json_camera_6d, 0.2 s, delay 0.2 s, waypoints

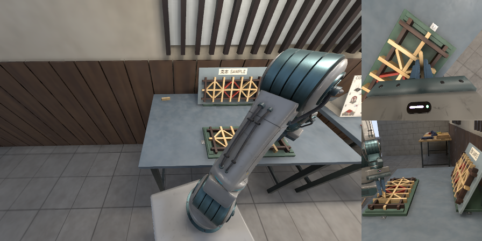R 512 92 662, 20 55 81, 66 54 -52, 9. Base. Camera 622, 0 -69 -73
{"arm": {"position": [0.512, 0.092, 0.662], "rotation": [0.724, -0.640, 0.255, 0.661, 0.539, -0.523], "gripper": 0.009}, "base": [0.000, 0.000, 0.000]}

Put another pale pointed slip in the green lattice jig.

{"arm": {"position": [0.539, 0.098, 0.664], "rotation": [0.667, -0.686, 0.290, 0.723, 0.501, -0.476], "gripper": 0.000}, "base": [0.000, 0.000, 0.000]}
